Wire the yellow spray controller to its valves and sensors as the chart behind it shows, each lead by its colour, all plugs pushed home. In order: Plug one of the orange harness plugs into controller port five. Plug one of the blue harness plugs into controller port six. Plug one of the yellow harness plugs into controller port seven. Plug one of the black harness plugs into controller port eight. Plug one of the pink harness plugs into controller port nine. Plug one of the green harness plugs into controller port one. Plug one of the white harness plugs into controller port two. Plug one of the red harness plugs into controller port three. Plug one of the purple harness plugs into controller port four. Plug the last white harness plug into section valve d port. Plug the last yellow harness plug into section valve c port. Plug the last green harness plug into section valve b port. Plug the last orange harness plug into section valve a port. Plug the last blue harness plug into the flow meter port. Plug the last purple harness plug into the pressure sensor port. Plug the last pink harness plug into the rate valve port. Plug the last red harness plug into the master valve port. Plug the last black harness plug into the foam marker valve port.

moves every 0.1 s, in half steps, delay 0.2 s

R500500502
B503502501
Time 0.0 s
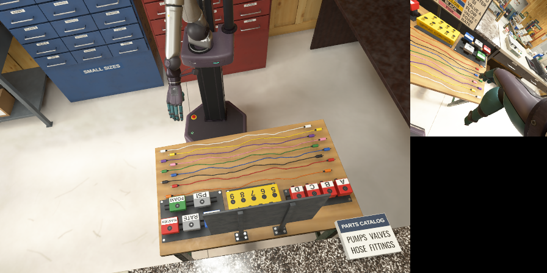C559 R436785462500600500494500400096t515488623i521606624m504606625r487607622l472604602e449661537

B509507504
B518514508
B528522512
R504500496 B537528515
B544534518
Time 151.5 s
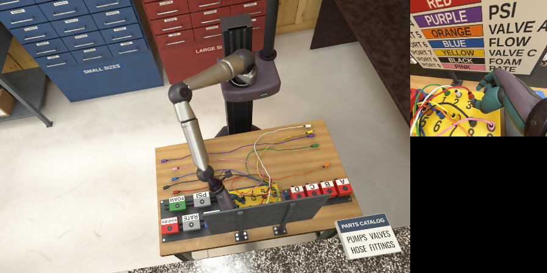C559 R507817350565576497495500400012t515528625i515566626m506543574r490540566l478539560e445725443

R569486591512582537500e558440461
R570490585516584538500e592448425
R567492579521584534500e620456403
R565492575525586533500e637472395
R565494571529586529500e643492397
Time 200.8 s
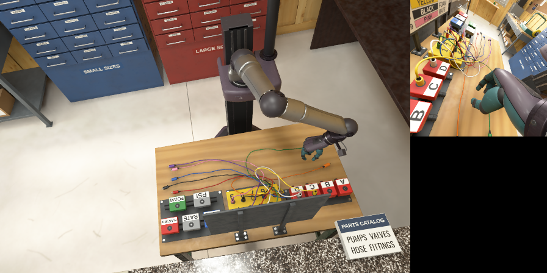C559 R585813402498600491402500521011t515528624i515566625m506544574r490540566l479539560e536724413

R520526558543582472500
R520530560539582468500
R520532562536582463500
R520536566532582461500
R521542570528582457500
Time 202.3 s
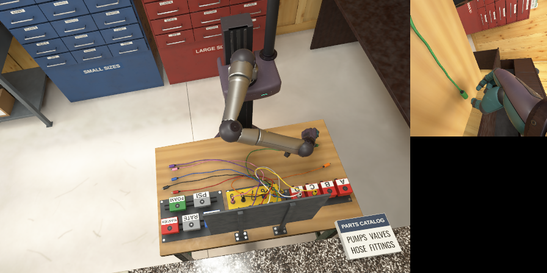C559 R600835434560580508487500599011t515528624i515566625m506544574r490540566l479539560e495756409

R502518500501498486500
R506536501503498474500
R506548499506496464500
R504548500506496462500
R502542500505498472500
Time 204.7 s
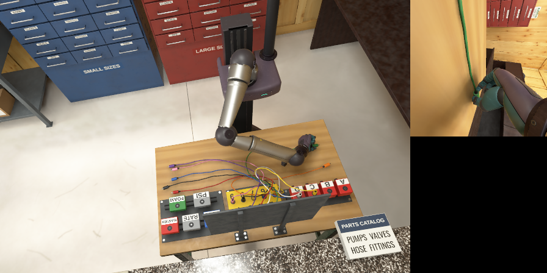C559 R601847434576564512485500599003t515535624i516561625m506544572r490540564l479539558e490775416

Rm500500497l500500498
Rm500500497r500500497l500500498
hold
Rm500500497r500501497l500501498
R500496502
R500474498500494504500m500500497r500501498l500501498
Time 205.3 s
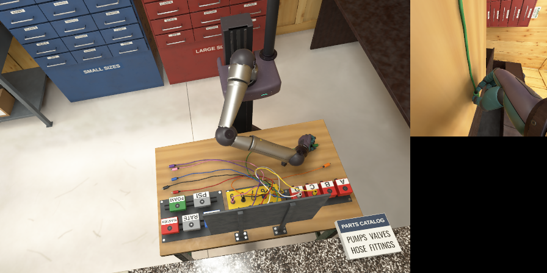C559 R601847434576564512485500599002t515535624i516561625m507544567r490541559l479540554e490775416

R501446490497484510500
R503420472494466522500
R504408458489448535500m500501498r499501499l500501499
R509406445484436543500
R512412441477428546500
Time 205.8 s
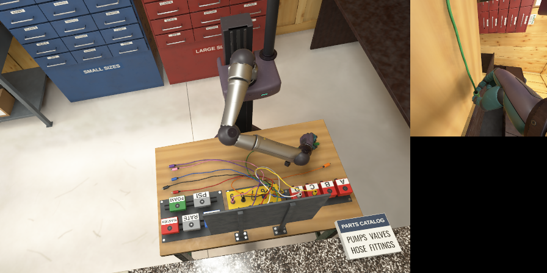C559 R601838431567571520471500596002t515535624i516561625m507544564r490542557l478541552e498765410

R514420439474426544500
R512428439468426541500
R512436439464426539500
R510442441460426536500
R508448440457426532500
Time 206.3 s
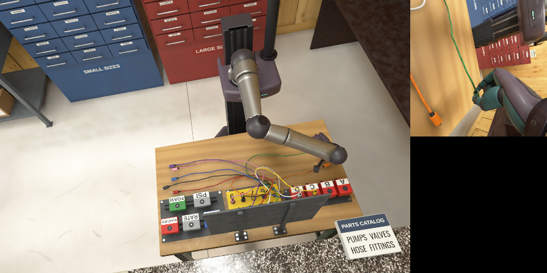C559 R602823419530591530429501570003t515535624i516561625m507545562r490542556l478542551e529745408

R508452442455426528500e610430545
R506456442452426521500e590424545
R504458442450426517500e568422543
R500462440448426513500
R498466438447426507500
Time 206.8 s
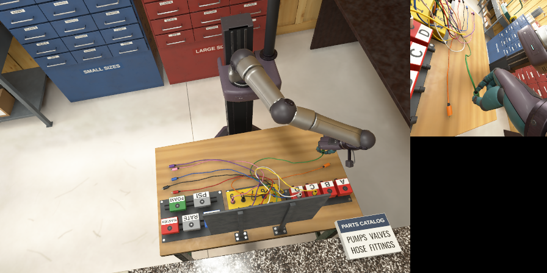C559 R603815407503600508404501526003t515535624i516561625m507545562r490542556l478542551e549731416

R496470435446426501500
R496472435446426497500
R493474431449426491500
R491476427449426485500
R490482419452426481500
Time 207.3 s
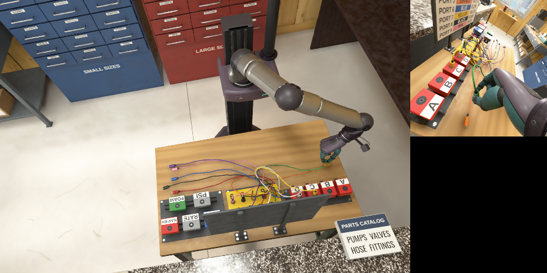C559 R603809392506596474403500476003t515535624i516561625m507545562r490542556l478542551e550716420

R489488410454426475500
R489500404460430474500
R491514403466438475500
R492532421478456482500t501514495i502486495r500501499
R496546443
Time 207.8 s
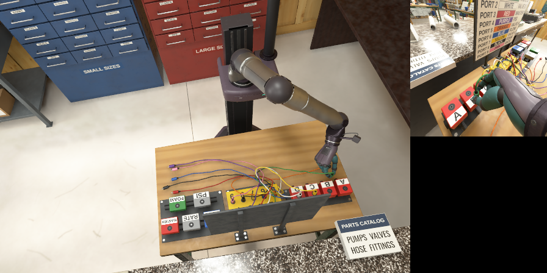C559 R603807373537582457425499433003t515535624i516561625m507545562r490542556l478542551e538707419

R497548470
R497542486
R496526496
hold
hold
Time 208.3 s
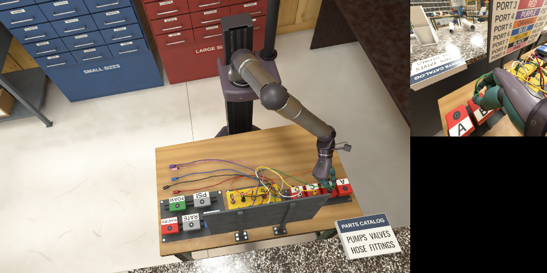C559 R603815366546578457433498426002t515535624i515561625m507545562r490543556l478542551e536713416

hold
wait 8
R500504502502500502500
R500510502502500504500
R500514502
R500512502
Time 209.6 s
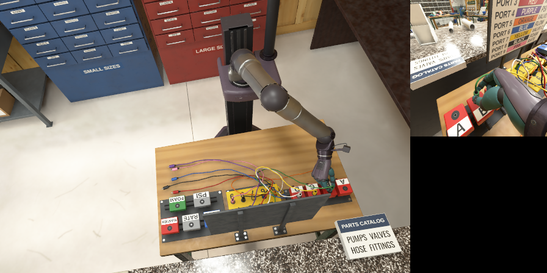C559 R603816365545578457433498426002t515535624i515561625m507545562r490543556l478542551e537714416

R498510502
R498508504
R498508504
R498508504
hold
